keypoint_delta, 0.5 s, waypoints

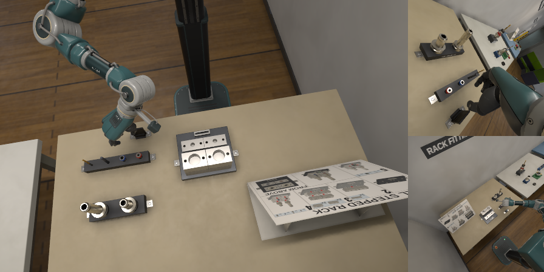R -297 725 293, -11 99 10, -80 -2 -60, 25, tips 15 19 124, 15 74 125, 6 43 74, -10 40 66, -22 39 60. Base. Camera 869, -5 93 37, 100 5 0

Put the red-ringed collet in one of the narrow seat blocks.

R524557458496498507494496528t500499500i500500500m500500500r500499500l500500500 B500500500
